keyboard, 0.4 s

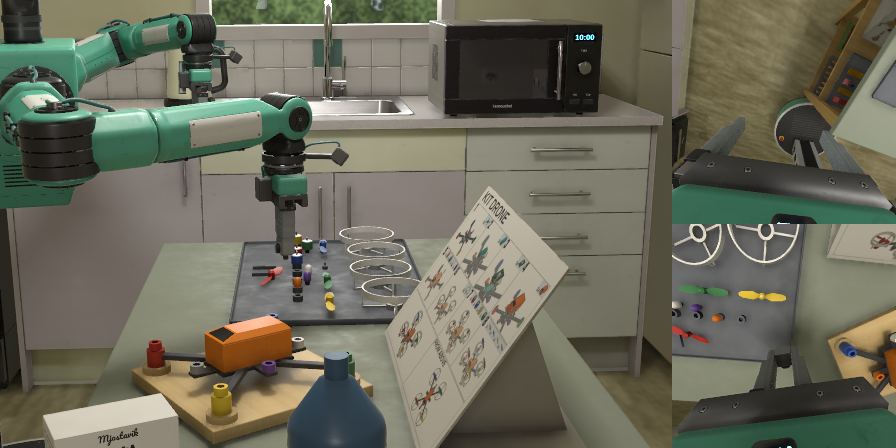R -85 418 1545, 0 100 0, 31 0 -95, 20. L -318 317 2282, 0 100 0, 25 0 -97, 110. Base. Camera 1341, 0 24 97, 100 1 0

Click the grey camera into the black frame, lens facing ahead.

R> a27 r9 s87 q5 x11
